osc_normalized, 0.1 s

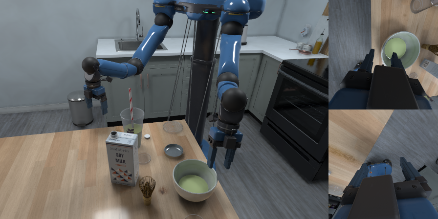R 682 -215 85, 0 0 -100, 0 -100 0, 94. L 742 432 121, 28 5 -96, 61 -78 14, 50. Camera 1295 541 643, -74 -44 -51, -53 85 3

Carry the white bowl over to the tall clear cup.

[0.000, 0.000, 0.000, 0.000, 0.000, 0.000, -1.00, 0.000, 0.001, -0.006, 0.000, 0.000, 0.000, -0.06]
